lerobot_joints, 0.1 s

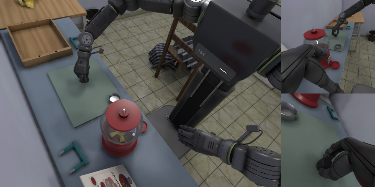R joints 66 67 -97 75 127 -34 -64, 516 -391 832, 0 0 -100, 70 71 0, 25, tips 13 19 104, 20 55 105, 5 57 106, -8 34 52, -18 33 47. L joints 100 77 -110 125 127 -46 -9, 365 162 1041, -43 -38 -82, -65 76 0, 81, tips 13 10 103, 18 -89 104, 3 -90 105, -11 -90 102, -24 -88 86. Torso joints 764. Base. Camera 704 176 1528, -45 -39 -80, -80 59 16
{"right_j1.pos": 65.9, "right_j2.pos": 66.8, "right_j3.pos": -97.2, "right_j4.pos": 75.0, "right_j5.pos": 127.4, "right_j6.pos": -34.1, "right_j7.pos": -64.3, "right_grip.pos": 31, "right_thumb_x.pos": 12.9, "right_thumb_y.pos": 18.7, "right_thumb_z.pos": 104.4, "right_index_x.pos": 20.4, "right_index_y.pos": 55.4, "right_index_z.pos": 105.2, "right_middle_x.pos": 5.3, "right_middle_y.pos": 57.3, "right_middle_z.pos": 105.6, "right_ring_x.pos": -8.4, "right_ring_y.pos": 34.1, "right_ring_z.pos": 52.4, "right_little_x.pos": -17.9, "right_little_y.pos": 33.4, "right_little_z.pos": 46.6, "left_j1.pos": 99.5, "left_j2.pos": 76.5, "left_j3.pos": -109.6, "left_j4.pos": 124.5, "left_j5.pos": 126.9, "left_j6.pos": -45.8, "left_j7.pos": -9.5, "left_grip.pos": 100, "left_thumb_x.pos": 12.6, "left_thumb_y.pos": 10.3, "left_thumb_z.pos": 103.3, "left_index_x.pos": 17.7, "left_index_y.pos": -89.0, "left_index_z.pos": 104.2, "left_middle_x.pos": 3.3, "left_middle_y.pos": -89.5, "left_middle_z.pos": 105.2, "left_ring_x.pos": -10.5, "left_ring_y.pos": -90.1, "left_ring_z.pos": 102.1, "left_little_x.pos": -23.6, "left_little_y.pos": -87.9, "left_little_z.pos": 85.7, "t1.pos": 763.8, "forward.pos": 0.0, "left.pos": 0.0, "turn_left.pos": 0.0}

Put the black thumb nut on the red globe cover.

{"right_j1.pos": 71.6, "right_j2.pos": 69.3, "right_j3.pos": -98.0, "right_j4.pos": 85.2, "right_j5.pos": 120.3, "right_j6.pos": -38.3, "right_j7.pos": -58.9, "right_grip.pos": 13, "right_thumb_x.pos": 13.7, "right_thumb_y.pos": 38.0, "right_thumb_z.pos": 98.7, "right_index_x.pos": 19.2, "right_index_y.pos": 46.4, "right_index_z.pos": 102.5, "right_middle_x.pos": 5.0, "right_middle_y.pos": 46.3, "right_middle_z.pos": 101.5, "right_ring_x.pos": -8.4, "right_ring_y.pos": 34.1, "right_ring_z.pos": 50.8, "right_little_x.pos": -17.9, "right_little_y.pos": 34.4, "right_little_z.pos": 44.6, "left_j1.pos": 99.5, "left_j2.pos": 76.6, "left_j3.pos": -109.6, "left_j4.pos": 124.5, "left_j5.pos": 126.9, "left_j6.pos": -45.8, "left_j7.pos": -9.5, "left_grip.pos": 100, "left_thumb_x.pos": 12.6, "left_thumb_y.pos": 10.3, "left_thumb_z.pos": 103.3, "left_index_x.pos": 17.7, "left_index_y.pos": -89.0, "left_index_z.pos": 104.3, "left_middle_x.pos": 3.3, "left_middle_y.pos": -89.5, "left_middle_z.pos": 105.2, "left_ring_x.pos": -10.5, "left_ring_y.pos": -90.1, "left_ring_z.pos": 102.1, "left_little_x.pos": -23.7, "left_little_y.pos": -87.9, "left_little_z.pos": 85.7, "t1.pos": 763.8, "forward.pos": 0.0, "left.pos": 0.0, "turn_left.pos": 0.0}
